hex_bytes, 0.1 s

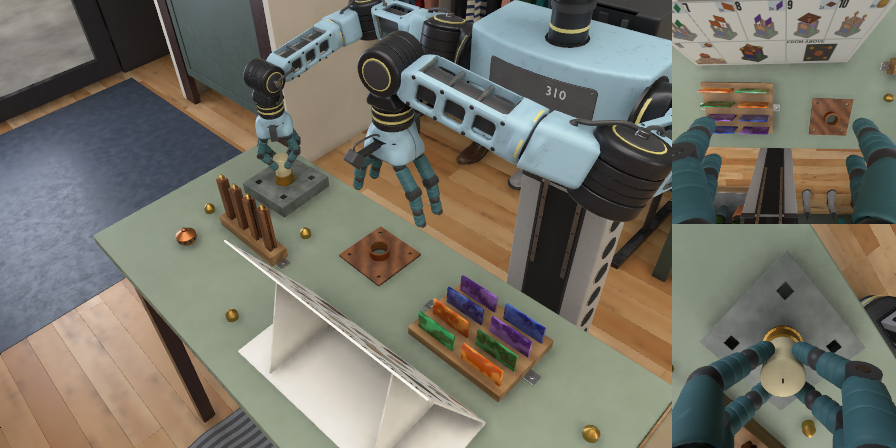R -207 801 1113, 0 100 4, 100 0 5, 13, tips 19 -15 130, 19 14 130, -19 13 130, -19 -15 130. L 38 581 692, 0 100 0, -67 0 74, 112, tips 19 66 131, 19 -66 131, -19 -66 131, -19 66 131. Base. Camera 895, -6 67 74, 100 10 0

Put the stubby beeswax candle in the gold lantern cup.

800803818800800800FFA80080080080080080080080080080080080C800800800800800800000800800800800800800800800800800800800800800800
